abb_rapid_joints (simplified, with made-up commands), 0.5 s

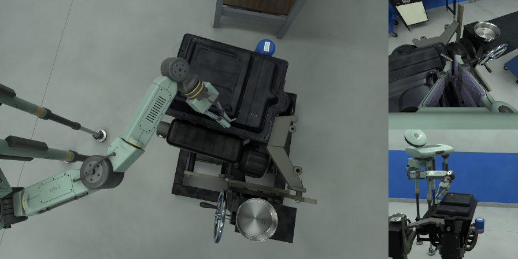R joints -68 105 -95 48 -130 100 89, 387 735 1033, 76 26 -59, 32 -95 0, 4. Torso joints 617. Camera 476 552 1885, -14 9 -99, 56 83 0
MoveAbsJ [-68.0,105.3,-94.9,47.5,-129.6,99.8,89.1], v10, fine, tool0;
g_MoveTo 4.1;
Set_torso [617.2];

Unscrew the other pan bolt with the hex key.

MoveAbsJ [-67.4,104.7,-95.3,49.0,-129.9,99.6,89.7], v20, fine, tool0;
g_MoveTo 0.0;
